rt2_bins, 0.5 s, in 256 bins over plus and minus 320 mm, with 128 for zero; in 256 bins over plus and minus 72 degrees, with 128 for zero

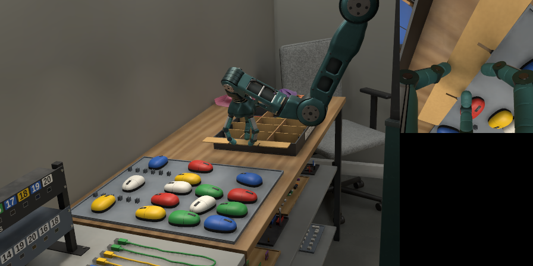R 444 105 92, 0 0 -100, -37 93 0, 52, tips 0 -35 152, 29 17 151, -29 17 151. Base. Camera -655 1373 701, 68 -66 -32, -71 -70 -7

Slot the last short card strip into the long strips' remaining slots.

0 128 128 128 128 128 129 191 128 128 128 128 128 128 128 128 128 126 128 141
